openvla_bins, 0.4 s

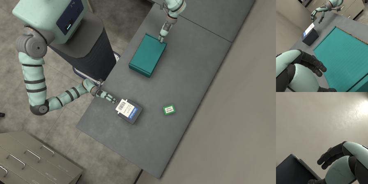R -144 55 1017, 76 55 33, 35 8 -93, 33, tips 13 16 104, 17 62 105, 3 62 105. L 146 -329 1003, 1 17 99, 43 -89 15, 36, tips 13 -15 104, 18 -64 105, 3 -64 106. Base. Camera 1888, 0 -16 -99

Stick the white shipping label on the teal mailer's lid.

152 142 124 128 128 130 58 128 132 128 128 123 128 128 123 128 128 128 128 128 128 128 116 128 128 128 128 128 128 128 128 128 128 128 128
